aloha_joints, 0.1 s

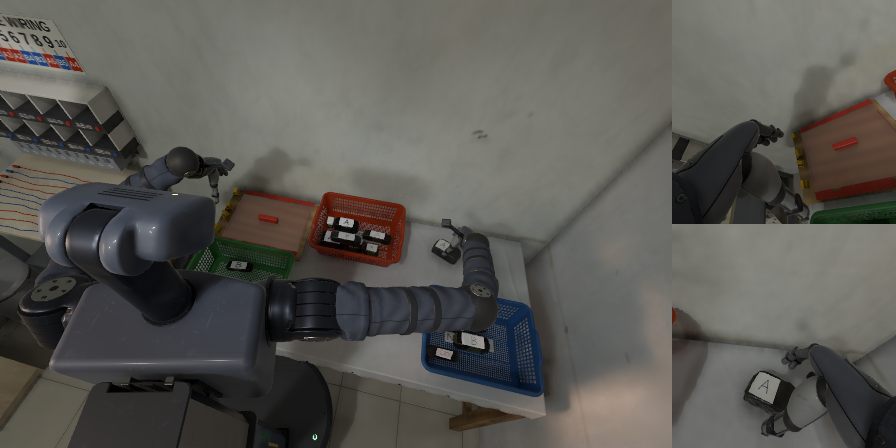R joints 11 80 -37 63 99 -23 16, 466 -690 830, 17 20 -96, 78 -63 0, 86, tips 15 -4 125, 24 97 125, 7 97 125, -10 40 66, -21 39 60. L joints 67 30 -58 113 42 -102 63, 542 93 1048, 0 0 -100, -100 0 0, 96, tips 15 12 123, 21 -106 124, 4 -106 125, -13 -107 122, -28 -104 102. Torso joints 719. Base. Camera -150 -250 1780, 60 -2 -80, -1 -100 2
[1.165, 0.522, -1.007, 1.977, 0.727, -1.776, 1.095, 1.00, 0.015, 0.012, 0.123, 0.021, -0.106, 0.124, 0.004, -0.106, 0.125, -0.013, -0.107, 0.122, -0.028, -0.104, 0.102, 0.187, 1.402, -0.644, 1.107, 1.725, -0.403, 0.283, 0.90, 0.015, -0.004, 0.125, 0.024, 0.097, 0.125, 0.007, 0.097, 0.125, -0.010, 0.040, 0.066, -0.021, 0.039, 0.060, 0.719, 0.000, 0.000, 0.000]

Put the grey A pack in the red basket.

[1.165, 0.521, -1.008, 1.975, 0.727, -1.777, 1.094, 1.00, 0.015, 0.012, 0.123, 0.021, -0.106, 0.124, 0.004, -0.106, 0.125, -0.013, -0.107, 0.122, -0.028, -0.104, 0.102, 0.203, 1.353, -0.634, 1.054, 1.726, -0.411, 0.232, 0.81, 0.015, 0.000, 0.125, 0.024, 0.092, 0.125, 0.007, 0.092, 0.125, -0.010, 0.040, 0.066, -0.021, 0.039, 0.060, 0.719, 0.000, 0.000, 0.000]
